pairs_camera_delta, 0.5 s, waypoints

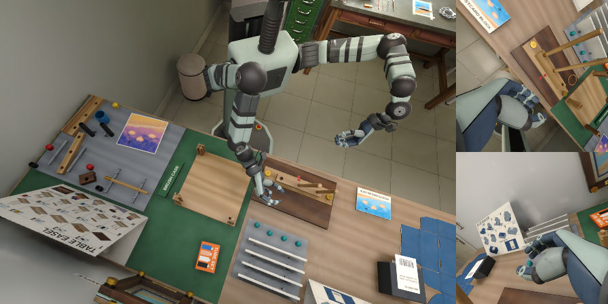R 186 159 785, 91 41 4, -39 89 -23, 24, tips 13 21 105, 20 57 105, 5 58 105, -9 34 55. L 423 -48 829, -97 11 21, -23 -67 -70, 20, tips 12 -23 105, 18 -55 105, 3 -55 105, -10 -56 102. Base. Camera 962, 3 -42 -91

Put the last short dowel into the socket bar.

R: position x=-185 y=-14 z=+13 rotation rx=+6.2 ry=-21.6 rz=+6.9 grip=+1 thumb thumb_x=+0 thumb_y=+0 thumb_z=+0 index index_x=+0 index_y=+0 index_z=+0 middle middle_x=+1 middle_y=+0 middle_z=+0 ring ring_x=+0 ring_y=+0 ring_z=+0 | L: position x=+0 y=-1 z=+0 rotation rx=-0.1 ry=+0.0 rz=+0.0 grip=-1 thumb thumb_x=+0 thumb_y=+0 thumb_z=+0 index index_x=+0 index_y=+0 index_z=+0 middle middle_x=+0 middle_y=+1 middle_z=+0 ring ring_x=+0 ring_y=+0 ring_z=+0 | base forward=+0 left=+0 turn_left=+0.0
